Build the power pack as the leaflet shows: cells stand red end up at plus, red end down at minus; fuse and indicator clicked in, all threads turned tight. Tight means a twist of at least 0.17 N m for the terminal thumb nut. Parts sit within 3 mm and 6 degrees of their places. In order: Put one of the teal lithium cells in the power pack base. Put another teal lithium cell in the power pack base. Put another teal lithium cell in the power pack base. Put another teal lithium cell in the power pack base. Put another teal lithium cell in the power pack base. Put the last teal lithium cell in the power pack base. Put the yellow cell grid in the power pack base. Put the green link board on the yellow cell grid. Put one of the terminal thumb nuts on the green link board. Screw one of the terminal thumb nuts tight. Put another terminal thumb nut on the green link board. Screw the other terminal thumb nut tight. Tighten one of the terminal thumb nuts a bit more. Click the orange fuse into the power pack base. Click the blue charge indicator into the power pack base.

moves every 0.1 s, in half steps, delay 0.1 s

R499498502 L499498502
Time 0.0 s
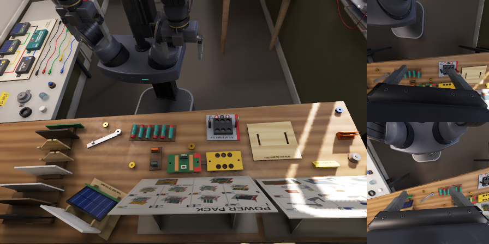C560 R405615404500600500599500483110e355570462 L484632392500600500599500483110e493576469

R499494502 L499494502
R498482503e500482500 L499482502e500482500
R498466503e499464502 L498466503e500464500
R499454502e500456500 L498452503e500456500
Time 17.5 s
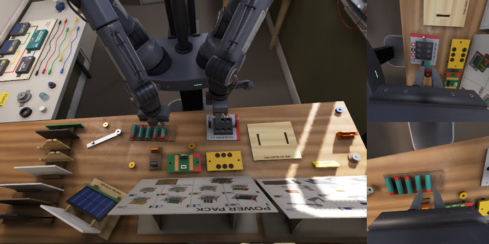C560 R454684349500600500600500493025e429561386 L513665349500600500497500400017e551559397

R500520500 L500526500
R501528498 L500538500499500502500
R501534498 L502550501
R501536498 L502556501
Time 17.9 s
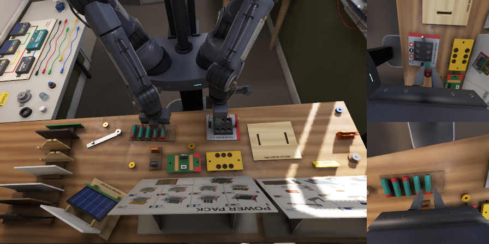C560 R454690348500600500600500493025e431563383 L513673348500600500497500400017e550560393

R500534500 L499550502
R499530502 L499542502
R499522502 L500530503
R499514502 L500520503
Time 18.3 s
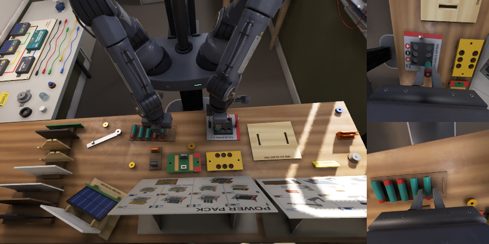C560 R454697348500600500600500493025e435568377 L513684348499600500497500400017e548564386

R500508503 L500514503
R500506503 L499510502
hold
L499502502
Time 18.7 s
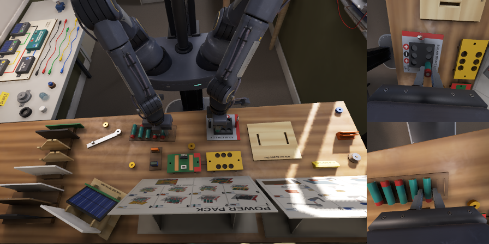C560 R454699348500600500600500493025e436569376 L513687348499600500497500400017e547566383

R499498502500500500475
hold
hold
hold
hold
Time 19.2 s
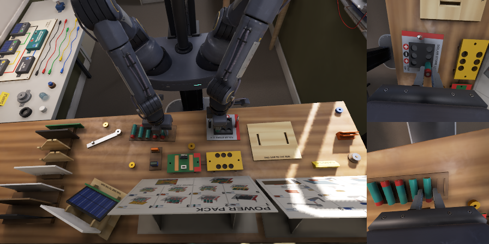C560 R454699348500600500600500493025e436569376 L513687348500600500497500400017e547566382

hold
hold
hold
L500508503
L500514503500500500510
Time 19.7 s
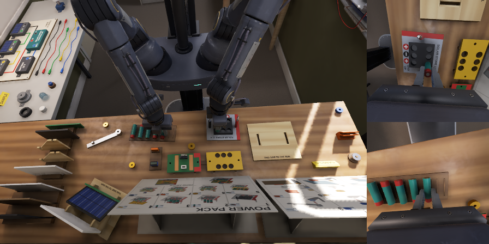C560 R454699348500600500600500493017e436569376 L513687348499600500497500400017e547566382

L499510502
hold
hold
L500498503
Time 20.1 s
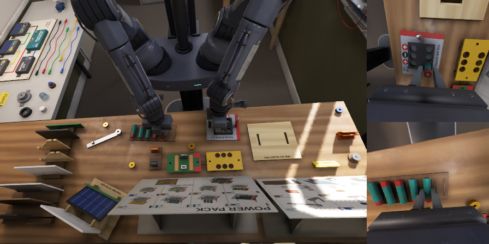C560 R454699348500600500600500493017e436569376 L513689348499600500497500400027e546567381

R499494502 L500492503
R500486503 L500484503
R502470504500502497500 L498468503499498502500
R505456503501506496500 L495452504499492504507
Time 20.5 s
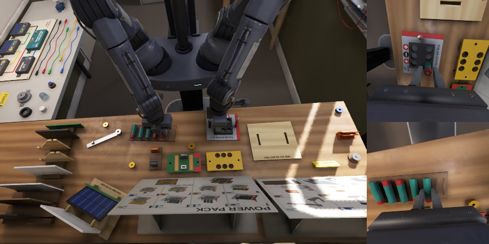C560 R454697348500600500600500493017e435569377 L513687348499600500497500400027e547566382

R511442508501518491500 L487442508502478511500
R520436517502532484500 L479440512504462518500
R531440525506546475500 L470446518509444526500
R538444530510560468500 L462450522513430534500
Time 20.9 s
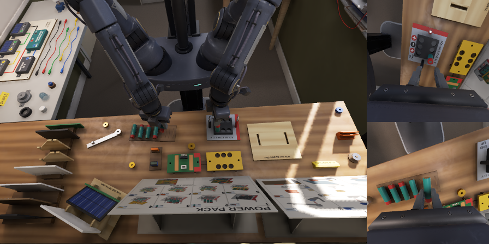C560 R457685350510600500596491475017e428562385 L510674350489599501519503402034e551561391

R541448529516566464500 L459454523518424537500
R541454529518566464500 L458456524524424539500
R539458525524568463500 L455456525531424539500
R538462520528564464500 L457456523537428538500
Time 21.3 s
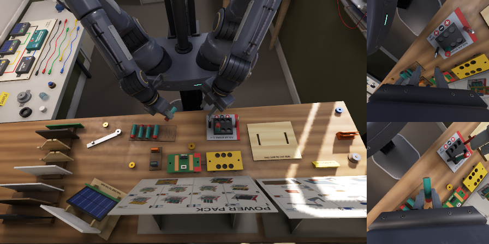C560 R466674357536593501567475430017e417558394 L501664355461592501565529430034e557559401

R537468514534560463500 L459458523539432538500
R538472512537560462500 L459460523542436537500
R535474510536552467500 L463468518537450531500
R529476511533542472500 L468478514530464524500
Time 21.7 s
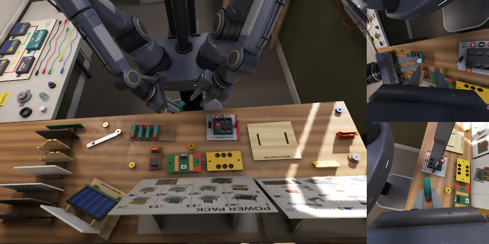C560 R474668359558582501526483405017e409559396 L493657359439579501577559475034e560558408

R521482508524528480500 L479490509520478514500
R514488505514518488500 L487498505510490507500
R507494505506508495500 L495500504
R502498504
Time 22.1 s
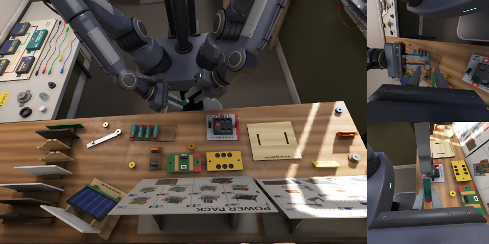C560 R479664361570571500501499400017e406560395 L488654361430571500571570500034e561558407

L500498503500500500500
hold
L499500502
L492506501
L485512504
